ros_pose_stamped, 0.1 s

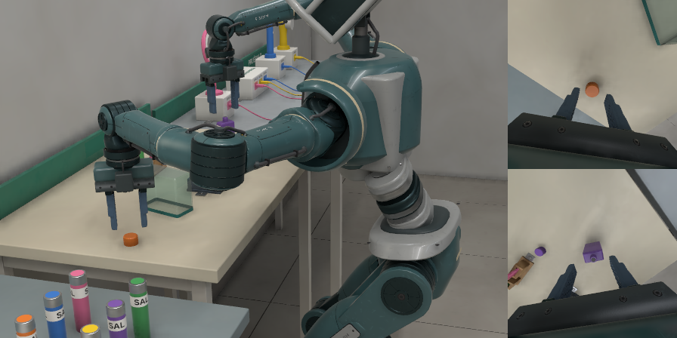R 462 -201 122, 0 0 -100, -47 -88 0, 61. L 372 405 48, -1 0 -100, -84 -54 0, 46. Base. Camera -419 1525 617, 40 -86 -33, -91 -41 -3
right_pose: {position: {x: 0.4616, y: -0.2008, z: 0.1220}, orientation: {x: -0.971, y: 0.241, z: 0.002, w: 0.001}}
right_gripper: {position: 0.0612}
left_pose: {position: {x: 0.3717, y: 0.4050, z: 0.0475}, orientation: {x: 0.878, y: -0.479, z: -0.003, w: 0.000}}
left_gripper: {position: 0.0463}
base: {forward: 0.0000, left: 0.0000, turn_left: 0.000}

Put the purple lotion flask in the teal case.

right_pose: {position: {x: 0.4614, y: -0.2004, z: 0.1197}, orientation: {x: -0.970, y: 0.243, z: 0.001, w: 0.001}}
left_pose: {position: {x: 0.3718, y: 0.4050, z: 0.0472}, orientation: {x: 0.878, y: -0.479, z: -0.003, w: 0.000}}
base: {forward: -0.0001, left: 0.0000, turn_left: 0.000}
